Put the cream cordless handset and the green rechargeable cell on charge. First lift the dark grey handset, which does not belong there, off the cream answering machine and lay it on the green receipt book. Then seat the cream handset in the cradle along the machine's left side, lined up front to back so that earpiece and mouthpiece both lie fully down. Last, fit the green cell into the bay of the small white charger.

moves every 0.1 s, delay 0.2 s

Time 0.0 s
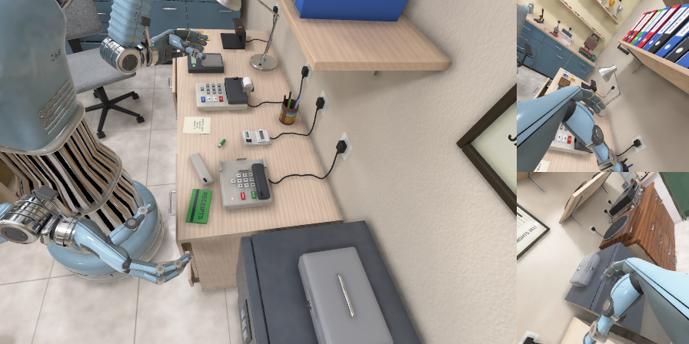C552 R469634308572513569564525428108t516523626i525655627m507655627r489656622l472656603e340640306 L469606445597523508511484402108t516477626i525345627m507345627r489344622l472344603e447529429

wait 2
Rr500488503l500497502
Rr499453501l502470515
Ri501500500r500421478l507429508
Rr501424450l509412473
Rr501455452l505439449
Rr502486472l502476457
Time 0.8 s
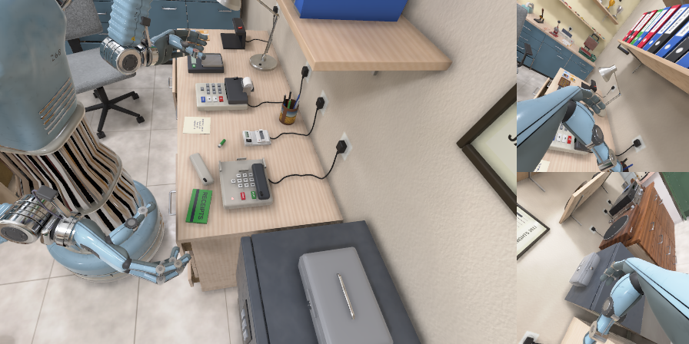C552 R469634308572513569564525428108t516523626i525655627m507655627r488591614l476604618e340640306 L469606445597523508511484402108t516477626i525345627m507345627r489344622l472344603e447529429

Rr501498495l500497477
Rr501499497l501499492
Rl501500495
R503500501t500507500i500492500m500492500
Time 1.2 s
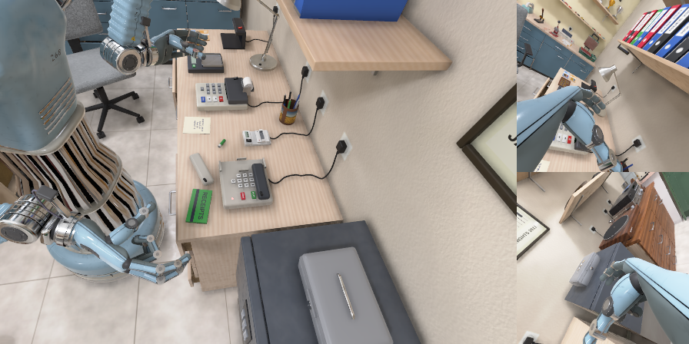C552 R469634308572513569564525428108t516523627i526655627m507655627r490563575l479561566e340640306 L469606445597523508511484402108t516477626i525345627m507345627r489344622l472344603e447529429

R511502504498500500500t500509502i500488500m500488500r500500498
R519504508495500501500t500511500i500488500m500488500
R523504513489500503500t500510500i500488500m500488500
R522503516485500504500t500512500i500488500m500488500
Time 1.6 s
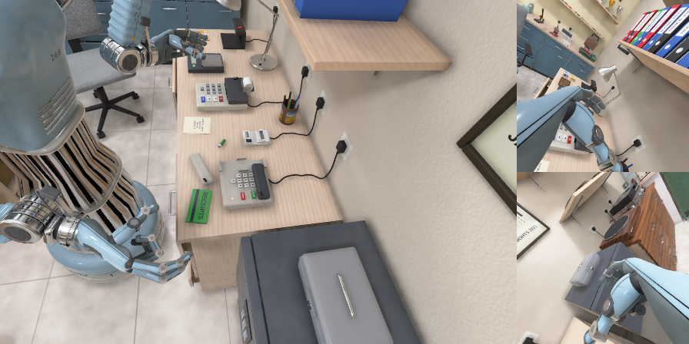C552 R472634309571515568564524427099t516530627i526646627m506646627r491563572l479561563e345643307 L469606445597523508511484402108t516477626i525345627m507345627r489344622l472344603e447529429

R518502516483500505500t500508500i500488500m500488500
R515501514482500505500t500506499i500495500m500495500
R513500514482499505500t500505498i500495500m500495500
R511501515483499505500t500504500e521504499
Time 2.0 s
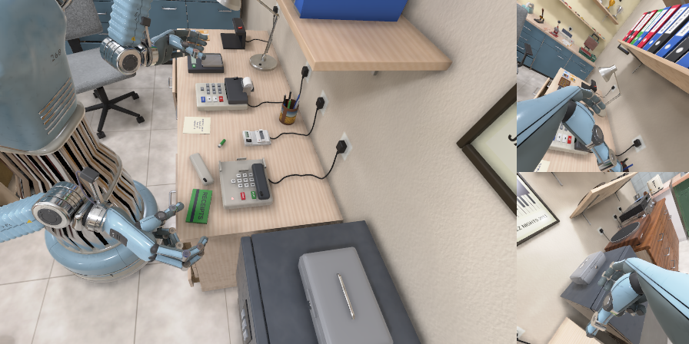C552 R481637315570534563564510423074t516540628i526631627m506631627r491563572l479561563e357649310 L469606445597523508511484402108t516477626i525345627m507345627r489344622l472344603e447529429

R509501516483499506500t500505500e520503499
R508501516483499506500t500505500e519502500
R506501517483498506500t500505500e518501500
R505502516483498506500t500501500i500498500m500498500r500500499l501500499e517501499
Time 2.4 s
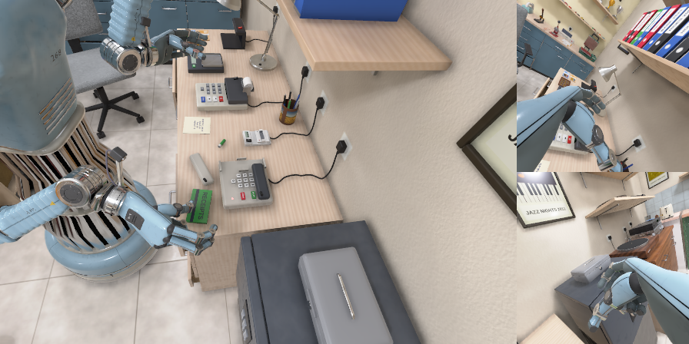C552 R485638322566555551564494424065t516546628i526628627m506628627r491563572l479561563e366650311 L469606445597523508511484402108t516477626i525345627m507345627r489344622l472344603e447529429

R505501516483497506500t500501500i500499500m500499500l501500500
R506502516484497506500i500501500
R508502516484496507500i500501500
R510502516484496507500
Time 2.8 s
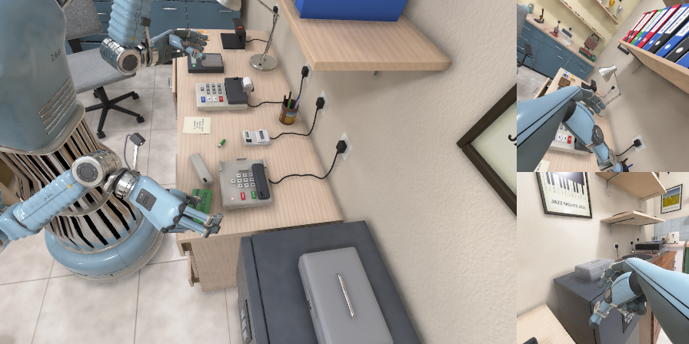C552 R487640328559572536568480429061t516549628i526627627m506627627r491563572l479561562e374651311 L469606445597523508511484402108t516477626i525345627m507345627r489344622l472344603e447529429

R511503515484495507500
R513503516485494508500e528495495
R514503517485494509500e531493495
R516504518486493509500e531493497
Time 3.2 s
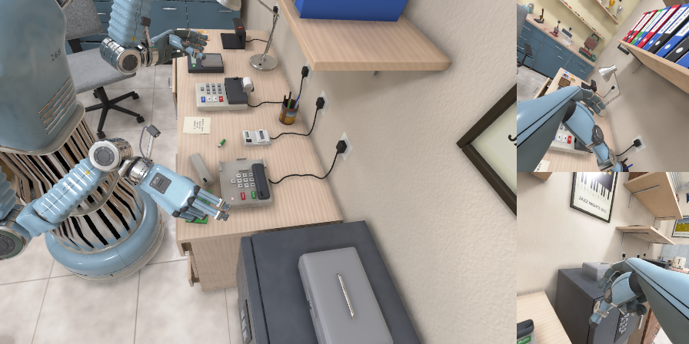C552 R491642334550584520575470440061t516550628i526628627m506627627r491563572l479561563e385650310 L469606445597523508511484402108t516477626i525345627m507345627r489344622l472344603e447529429

R517504519488491509500
R518505520489490510500
R519505521491489510500
R521506523493487510500
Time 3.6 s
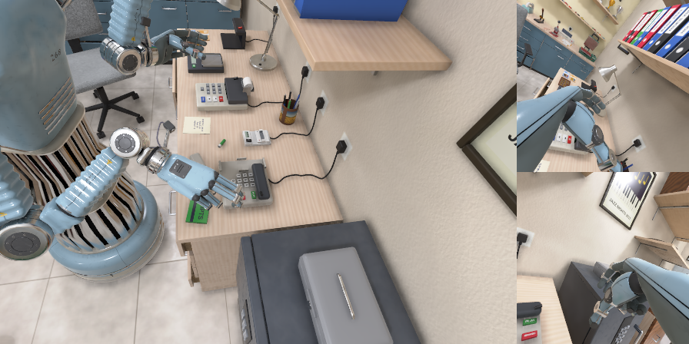C552 R498644342536593506585470456061t516550628i526628627m506627627r491563572l479561563e399646310 L469606445597523508511484402108t516477626i525345627m507345627r489344622l472344603e447529429

R522506523496486510500
R522506524500485510500
R523506523504484509500
R522507522506485507500
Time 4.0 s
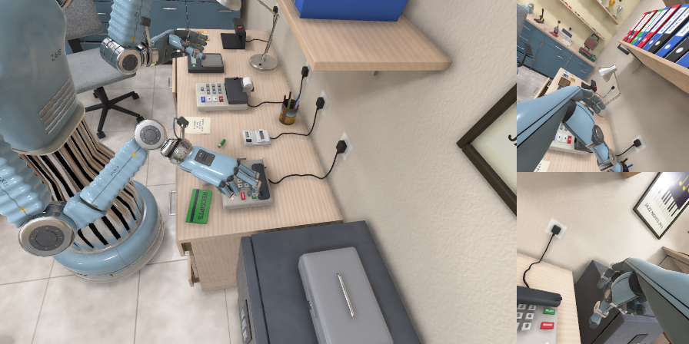C552 R506647352520598502595481476061t516550628i526628627m506627627r491563572l479561563e412641312 L469606445597523508511484402108t516477626i525345627m507345627r489344622l472344603e447529429

R521509521508485506500
R521510521510485506500
R521512519510485505500
R519516518509486504500
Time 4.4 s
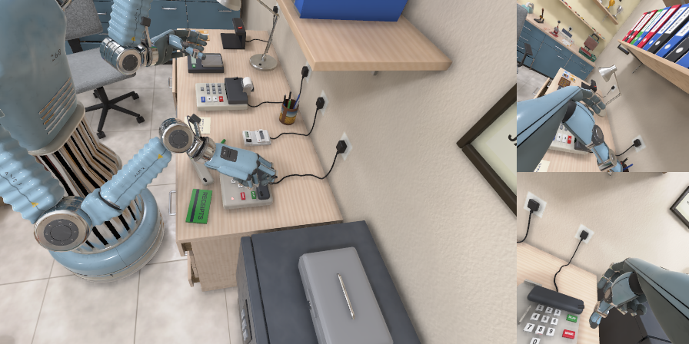C552 R515651363506599513600494498061t516550628i526628627m506627627r491563572l479561563e420636313 L469606445597523508511484402108t516477626i525345627m507345627r489344622l472344603e447529429

R515522515507489503500
R511526512505492503500
R506524507503496501500
R502518502
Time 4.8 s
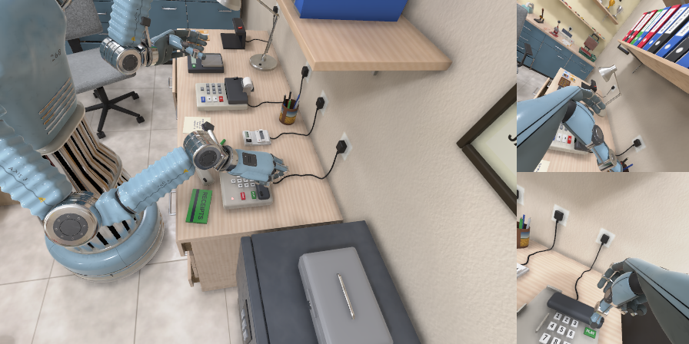C552 R522660371495597524598501517061t516550628i526628627m506627627r491563572l479561563e425633315 L469606445597523508511484402108t516477626i525345627m507345627r489344622l472344603e447529429

R499510500501500500500
hold
hold
R500500500
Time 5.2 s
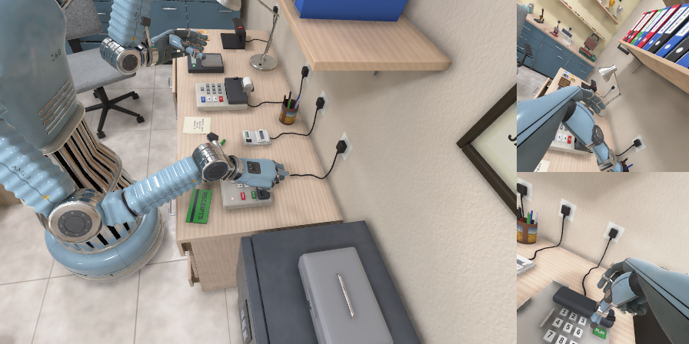C552 R523666372493596525598501520061t516550628i526628627m506627627r491563572l479561563e424634315 L469606445597523508511484402108t516477626i525345627m507345627r489344622l472344603e447529429

R500502500
R501507500
R501513500
R501516501
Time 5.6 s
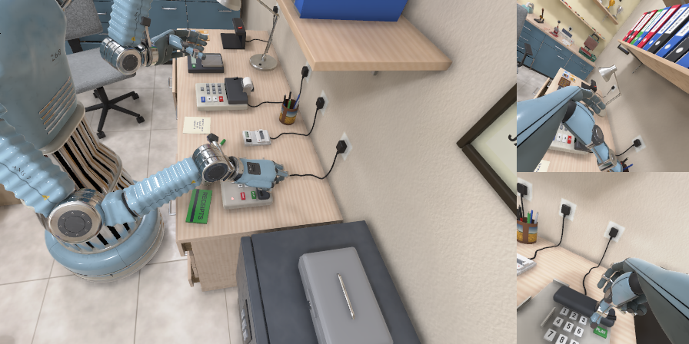C552 R523668372493596526598501520061t516550628i526628627m506627627r491563572l479561563e424634316 L469606445597523508511484402108t516477626i525345627m507345627r489344622l472344603e447529429

R500515500t500505500i500495500m500496500
R499511500
R499508500t500505500i500495500m500495500
Rt500505500i500495500m500495500
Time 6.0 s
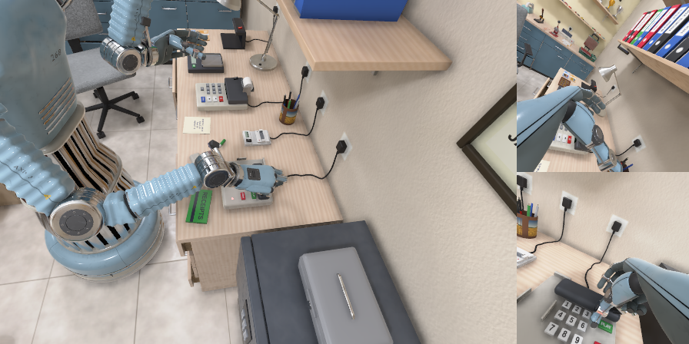C552 R523674372493596526598501520054t516553628i526624627m506624627r491563572l479561563e423636317 L469606445597523508511484402108t516477626i525345627m507345627r489344622l472344603e447529429

R500500500t500504500i500495500m500495500
Rt500504499i500495500m500495500
R500498500t500504499i500495500m500495500
Rt500504499i500499500m500495500
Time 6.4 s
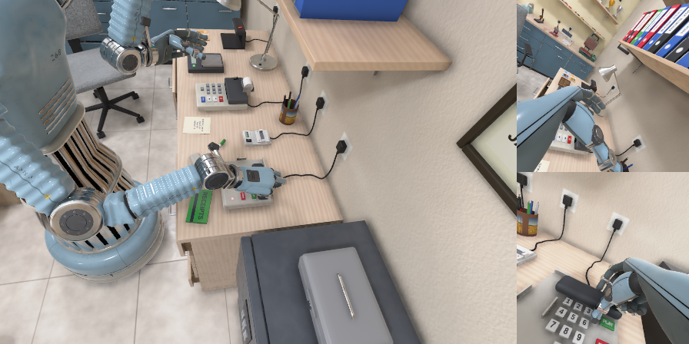C552 R523675372494596526598501520044t516558628i526619627m506619627r491563572l479561563e423636317 L469606445597523508511484402108t516477626i525345627m507345627r489344622l472344603e447529429

R499498500t500505499i500501500m500501500
R499498500t500503500i500497500m500498500l501500500
Rt500508499i499492499m500494498r500500497l501500497
R500498500t500512499i499488499m500489498r500499496
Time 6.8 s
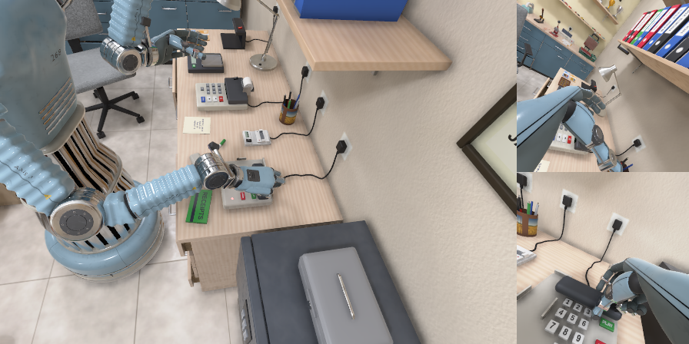C552 R523674372494596526598501520038t517563627i526618627m506618628r491563572l479561563e423636317 L469606445597523508511484402108t516477626i525345627m507345627r489344622l472344603e447529429

R500498500t500514498m500489497l501500496
Rt501515498i499488498m500489498r500500496l501500497
Rm500489498r500500496l501500497
Rr500500496l500500497
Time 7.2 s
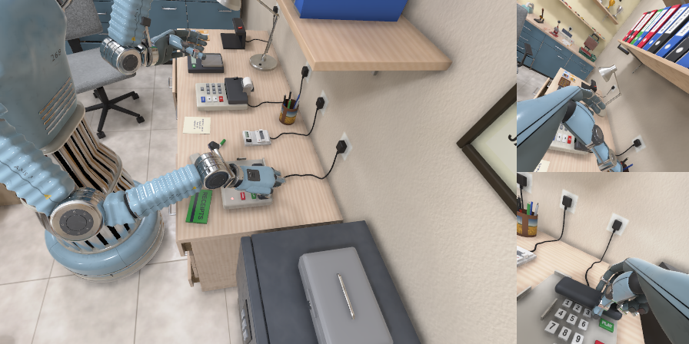C552 R523674372494596526598501520035t516564627i526616627m507616627r491562568l480561558e423636317 L469606445597523508511484402108t516477626i525345627m507345627r489344622l472344603e447529429

Rr499500496l500500497
hold
Rr499500496l500500497
R498492500e501496494
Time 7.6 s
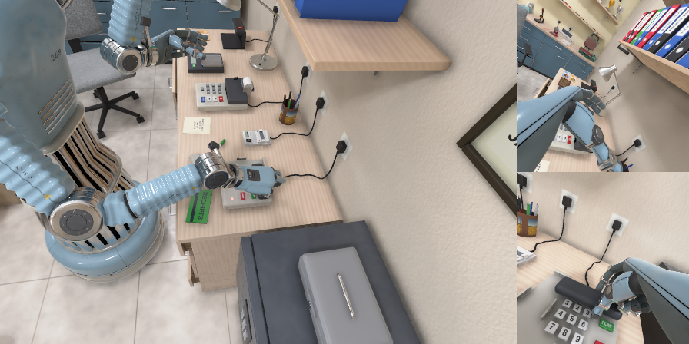C552 R523674372494596526598501520035t516564627i526616627m507616627r491561563l479561555e423636317 L469606445597523508511484402108t516477626i525345627m507345627r489344622l472344603e447529429

R496482498r500501497l500501497
R486479494499501498500
R473481489497503495500
R467489486495504492500r499502499
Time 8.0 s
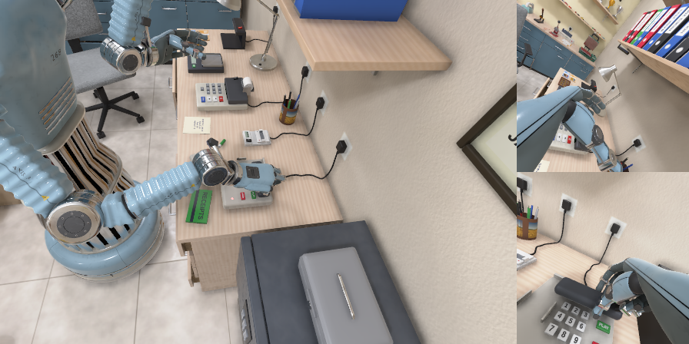C552 R521668371495597525598500519035t516564627i526616627m507616627r491562560l478562552e421635314 L469606445597523508511484402108t516477626i525345627m507345627r489344622l472344603e447529429

R466494488493505489500
R465498488493505487500
R461499486493506487500r500502499
R458500483496506491500
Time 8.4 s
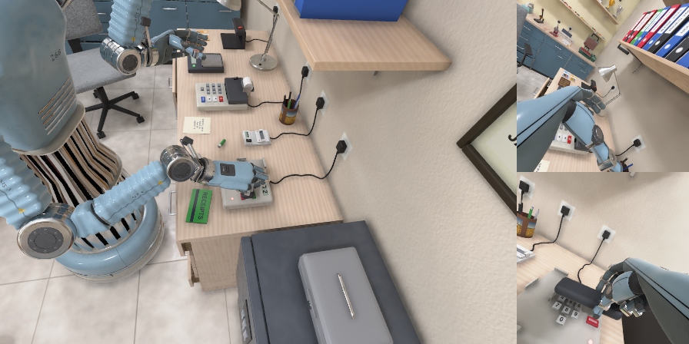C552 R507665364513598516598485512035t516564627i526616627m507616627r490563559l478562551e404643309 L469606445597523508511484402108t516477626i525345627m507345627r489344622l472344603e447529429

R456500482499506496500
R458501481503505503500
R461503481507504509500
R466507482509503513500
